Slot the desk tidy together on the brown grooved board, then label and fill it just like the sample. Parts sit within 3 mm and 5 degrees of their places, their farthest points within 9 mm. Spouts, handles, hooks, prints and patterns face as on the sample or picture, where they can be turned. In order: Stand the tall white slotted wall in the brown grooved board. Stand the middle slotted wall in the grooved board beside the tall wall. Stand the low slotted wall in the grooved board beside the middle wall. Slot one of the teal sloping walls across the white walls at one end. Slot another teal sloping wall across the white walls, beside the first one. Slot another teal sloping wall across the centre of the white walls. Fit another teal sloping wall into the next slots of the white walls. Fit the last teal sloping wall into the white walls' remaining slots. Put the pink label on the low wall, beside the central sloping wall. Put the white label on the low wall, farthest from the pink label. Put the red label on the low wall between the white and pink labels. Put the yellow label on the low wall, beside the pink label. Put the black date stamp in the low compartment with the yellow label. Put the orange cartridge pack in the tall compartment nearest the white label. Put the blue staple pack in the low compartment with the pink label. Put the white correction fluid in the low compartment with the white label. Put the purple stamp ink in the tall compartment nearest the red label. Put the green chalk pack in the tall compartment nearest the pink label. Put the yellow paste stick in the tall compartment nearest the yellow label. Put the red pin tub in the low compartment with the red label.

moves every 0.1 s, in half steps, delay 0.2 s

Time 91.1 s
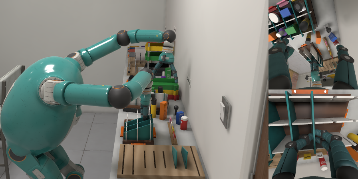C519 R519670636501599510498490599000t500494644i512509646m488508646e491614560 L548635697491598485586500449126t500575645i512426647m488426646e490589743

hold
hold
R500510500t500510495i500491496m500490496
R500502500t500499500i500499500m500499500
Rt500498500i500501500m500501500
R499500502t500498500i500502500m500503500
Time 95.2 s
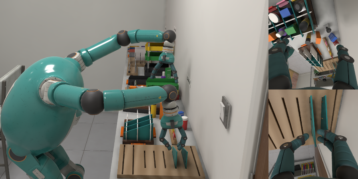C519 R548666558515599500599485500022t500480645i512519646m488519647e468609534 L548636697491598485586500449126t500575645i512426647m488426646e490589743

R498524499
R498522499
R498516499500502500500
R500510500
hold
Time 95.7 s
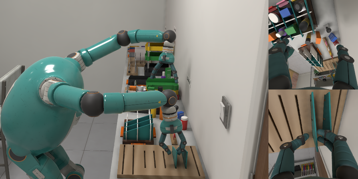C519 R547671557515599499599485499022t500480645i512519646m488519647e468611533 L548636697491598485586500449126t500575645i512426647m488426646e490589743

hold
Rt500504500i500497500m500496500
Rt500505500i500496500m500495500
Rt500505500i500496500m500495500
Rt500505500i500496500m500495500
Rt500505500i500496500m500495500
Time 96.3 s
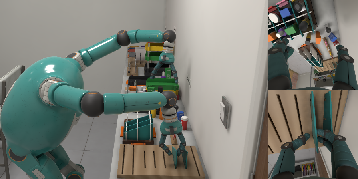C519 R547672557515599499599485499016t500483645i512516646m488516647e468611533 L548636697491598485586500449126t500575645i512426647m488426646e490589743

Rt500505500i500496500m500495500
Rt500505500i500496500m500495500
Rt500505500i500496500m500499500
Rt500505500i500495500m500500499
Rt500502499i500499499m500497498
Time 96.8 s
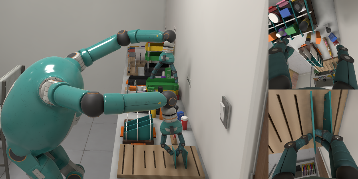C519 R547672557515599499599485499003t500491646i512511647m488511647e468611533 L548636697491598485586500449126t500575645i512426647m488426646e490589743

Rt500509495i500492496m500489496
Rt500517490i500485493m500483493
Rt500521487i500482491m500480491
R503494499499500504500
R507490500500500507500
R509486501502500508500
R507488500502500508500
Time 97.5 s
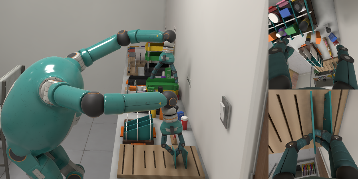C519 R548672557514599499599486499000t500494644i512509646m488509646e469611534 L548636697491598485586500449126t500575645i512426647m488426646e490589743

R504492501
R502498501499500502500
hold
hold
R500488500
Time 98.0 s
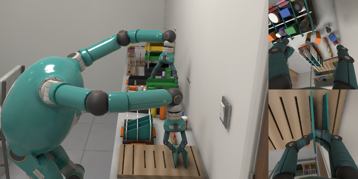C519 R549669557508600500600492499000t500494644i512509646m488509646e473611537 L548636697491598485586500449126t500575645i512426647m488426646e490589743

R502472501500498500500
R499454509502490501500
R495444518503480499500
R492434526504472501500
R489434534504466501500
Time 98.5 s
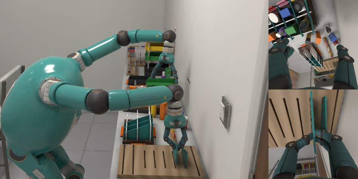C519 R549664558508600500600492502000t500494644i512509646m488509646e473609538 L548636697491598485586500449126t500575645i512426647m488426646e490589743

R487444549504464501500
R483460558505464503500e507484512
R480474569505464503500e510486514
R479486575505464503500e512490515
R477492581505464503500
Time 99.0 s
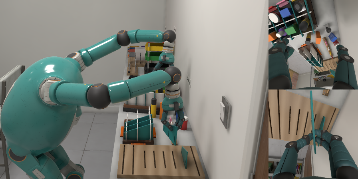C519 R546648570506600507594492532000t500494644i512509646m488509646e474605540 L548636697491598485586500449126t500575645i512426647m488426646e490589743

R476492583505464503500
R476494583505464503500
R478494584505464503500
R476496583505464503500
R475494584505464503500
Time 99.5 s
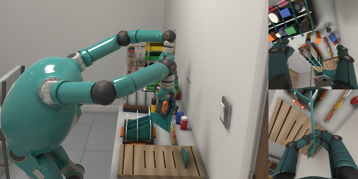C519 R539646593500599512576492565000t500494644i512509646m488509646e479604546 L548636697491598485586500449126t500575645i512426647m488426646e490589743

R476494583504464505500e528498538
R478494584504464505500e529496543
R478494584502464504500e530496549
R476496583502464504500e529498551
R476492583504464505500
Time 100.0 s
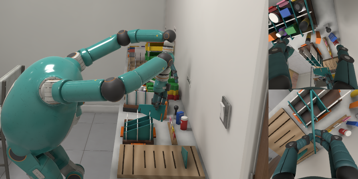C519 R532644616491599514550492586000t500494644i512509646m488509646e488603557 L548636697491598485586500449126t500575645i512426647m488426646e490589743

R476494583504466505500
R476496583502466504500
R477496581501466506500
R480498573501468506500
R482504560501474503500
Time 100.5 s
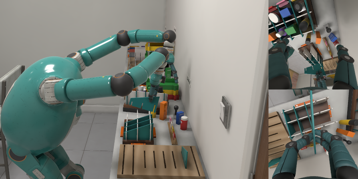C519 R526643637484598512522492597000t500494644i512509646m488509646e494603570 L548636697491598485586500449126t500575645i512426647m488426646e490588743

R488512535502484501500
R494520516e504502508
R499516504
R500506500500500500500
hold
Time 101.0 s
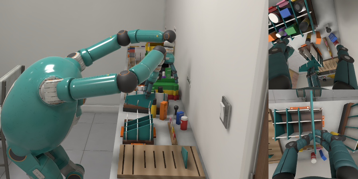C519 R522645650479597509503491600000t500494644i512509646m488509646e497604582 L548636697491598485586500449126t500575645i512426647m488426646e490589743

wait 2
R501502498
R502504497499500497500
R503506495
R503506495501498498500
R502508497501498498500
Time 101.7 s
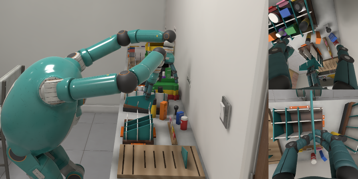C519 R522646650479597509502492600000t500494644i512509646m488509646e497605581 L548636697491598485586500449126t500575645i512426647m488426646e490589743

R501510498
R500512500
R500512500
R500512500
R500510500
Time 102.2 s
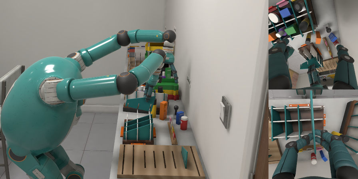C519 R523648649480598509501491600000t500494644i512509646m488509646e497606580 L548636697491598485586500449126t500575645i512426647m488426646e490589743

R500508500
hold
hold
hold
R500506500
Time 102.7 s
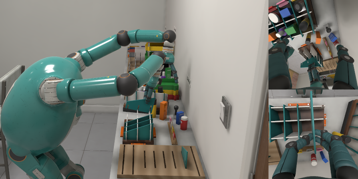C519 R523651649481598509501491600000t500494644i512509646m488509646e498607580 L548636697491598485586500449126t500575645i512426647m488426646e490589743

R498512499
R498516499501500498500
R498518499501500496500t500519489i500482491
R493518500499500487500
R486518500500500478500
R483518500500500476500
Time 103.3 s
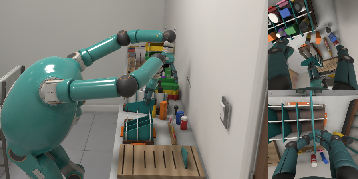C519 R522654649483598509501491600000t500494644i512509646m488509646e497609578 L548636697491598485586500449126t500575645i512426647m488426646e490589743

R486520500500500476500
R493522500500500486500
R498522499
R501524498
R500524500
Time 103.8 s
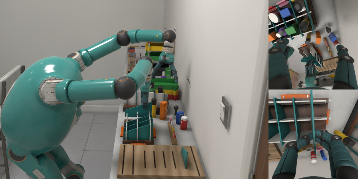C519 R519659649501600509499491600000t500494644i512509646m488509646e496609573 L548636697491598485586500449126t500575645i512426647m488426646e490589743

R500524500
R500524500
R500524500e499502497
R500524500e499504497
R501522498
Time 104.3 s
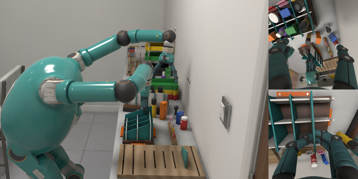C519 R519666649501600509499491600000t500494644i512509646m488509646e496612573 L548636697491598485586500449126t500575645i512426647m488426646e490589743

R501522498
R498520499
R498516499
R498518499
R498522499
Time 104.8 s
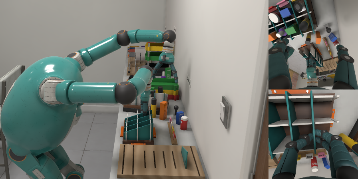C519 R519670649501600509500491600000t500494644i512509646m488509646e496614572 L548636697491598485586500449126t500575645i512426647m488426646e490588743

R498522499
Rt500520488i500483492
hold
hold
R499514497t500510495i500491496m500490496
R498510499t500499500i500499500m500499500
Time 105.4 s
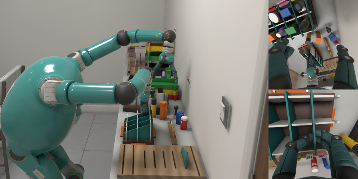C519 R519671649502600510499490600000t500495643i512510646m488509646e496614572 L548636697491598485586500449126t500575645i512426647m488426646e490589743

R500506500t500498500i500501500m500501500
R500500500t500497501i500502500m500502500
Rt500497500i500503499m500503499
R500494500t500494501i500505500m500504500
R500484500t500493501m500504500
R500472500500502500500t500494501i500502501
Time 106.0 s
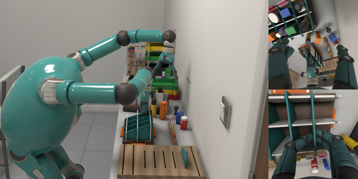C519 R519671649501600509499491600005t500491644i512513646m488512646e496614572 L548636697491598485586500449126t500575645i512426647m488426646e490588743

R503452495500508500500t500496501
R506440487500514500500
R514448468500524500500
R525462449500532500500
R531480432500536500500t500499500e480482458
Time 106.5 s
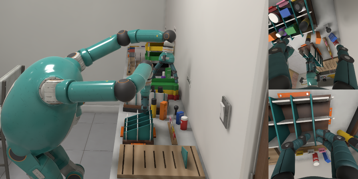C519 R520660647502600509507491599015t500484645i512516646m488516647e495609570 L548636697491598485586500449126t500575645i512426647m488426646e490588743

R535492422500538500500
R536498418499538502500i500501500
R537498416499536502500
R539500417498536499500
R537500416498538499500
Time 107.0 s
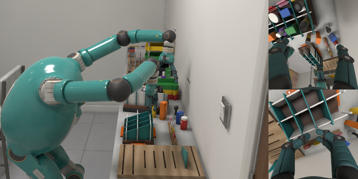C519 R529656627504600508541491591016t500483645i512516646m488516647e488607557 L548636697491598485586500449126t500575645i512426647m488426646e490589743

R536500418500538500500e476494467
R536500418500538500500
R537500416500538500500
R537500416500538500500
R539500417497538501500
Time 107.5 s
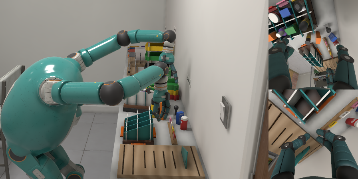C519 R538655606507600506568491573016t500483645i512516647m488516647e483606550 L548636697491598485586500449126t500575645i512426647m488426646e490589743

R537500419497538501500
R536500418500538500500e492498490
R537500416500538500500e494498494
R537500416498538499500e498498499
R536506418498536499500e503502502
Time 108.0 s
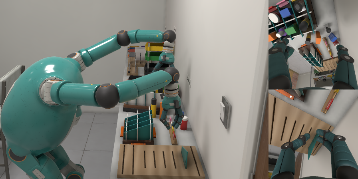C519 R549655581508600503591492541016t500483645i512516647m488516647e480607545 L548635697491598485586500449126t500575645i512426647m488426646e489588743

R535502422500536500500
R534508429500536500500
R524528446498532499500
R515544467498524499500
R507544486498512499500
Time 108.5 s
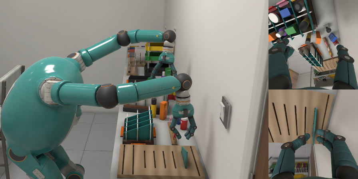C519 R558656562508600501599492511016t500483645i512516647m488516647e481608547 L548636697491598485586500449126t500575645i512426647m488426646e490589743

R503532495
R498518499
hold
hold
hold
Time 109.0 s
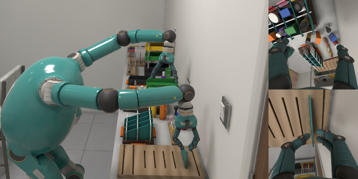C519 R560665557508600499600492500016t500483645i512516647m488516647e482612546 L548636697491598485586500449126t500575645i512426647m488426646e490589743

R500512500
R500524500503500499500
R499530502
R499526502
R500516500
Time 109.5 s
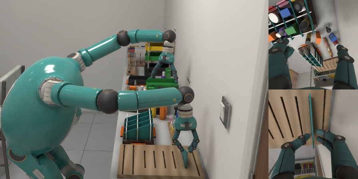C519 R560668557508600499600492500016t500483645i512516647m488516647e482613546 L548636697491598485586500449126t500575645i512426647m488426646e490589743

hold
R500500500
Rt500504500i500496500m500496500
Ri500495500m500495500
Rt500504500m500495500
Rt500505500i500495500m500495500
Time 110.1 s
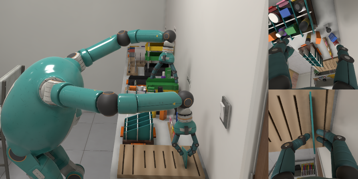C519 R560672557509600500600491500015t500483645i512516647m488515647e481615545 L548636697491598485586500449126t500575645i512426647m488426646e490589743

Ri500495500m500495500
Rt500504500i500495500m500495500
Rt500505500i500495500m500495500
Rt500504499i500497499m500497499
Rt500512493i500491495m500490495
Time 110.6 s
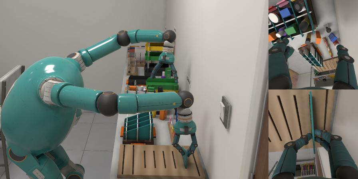C519 R560672557509600500600491500002t500490646i512509647m488508647e481615545 L548636697491598485586500449126t500575645i512426647m488426646e490589743

Rt500520488i500484491m500484491
R500500500t500523486i500482490m500482490
R500496500i500483492
R500490500t500522488
R500488500
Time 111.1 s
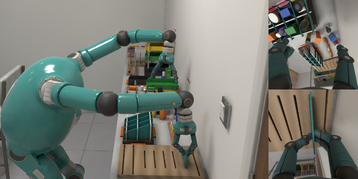C519 R560672557508600500600492500000t500492644i512507646m488507646e481615545 L548636697491598485586500449126t500575645i512426647m488426646e490589743

R500488500
hold
hold
hold
R499488502
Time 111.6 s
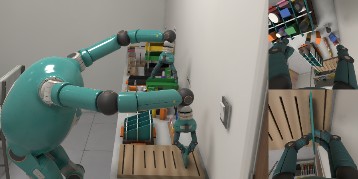C519 R560669557509600500600491500000t500492644i512507646m488507646e481614545 L548636697491598485586500449126t500575645i512426647m488426646e490589743

R498474503500498500500
R493458517502490501500
R488450535504482501500e497472501
R483442551504472501500
R479438560504466501500
R476444568504464501500
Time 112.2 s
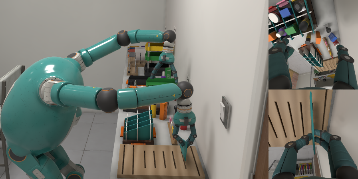C519 R559661561508600502599492507000t500492644i512507646m488507646e481610546 L548636697491598485586500449126t500575645i512426647m488426646e490589743

R475456573506464502500
R474468579505464503500
R470480584505464503500
R470488588505464503500e507494514
R469492590505464503500e513490521
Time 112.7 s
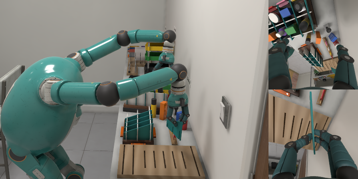C519 R551647582505599509590492542000t500492644i512507646m488507646e482605548 L548636697491598485586500449126t500575645i512426647m488426646e490589743

R469492590505464503500
R468494591505464503500
R469496590505464503500
R469494590502464504500
R469494590502464504500
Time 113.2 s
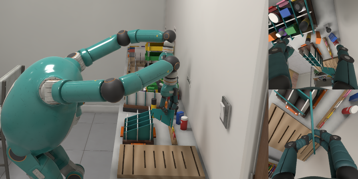C519 R542645607498599514571492570000t500492644i512507646m488507646e487604555 L548636697491598485586500449126t500575645i512426647m488426646e490589743

R468494591504464505500e522498546
R467494589504464505500e523496552
R469494590504464505500e525498560
R468494591504464505500e525496567
R468494591502464504500
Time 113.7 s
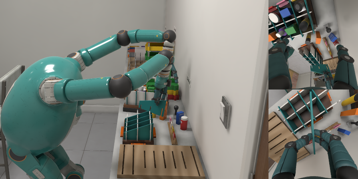C519 R533644632490598514544492590000t500492644i512507646m488507646e494604570 L548636697491598485586500449126t500575645i512426647m488426646e490589743

R469494590502464504500
R470496588501466506500
R474498579502470504500
R476502564501474503500
R486514539501484503500
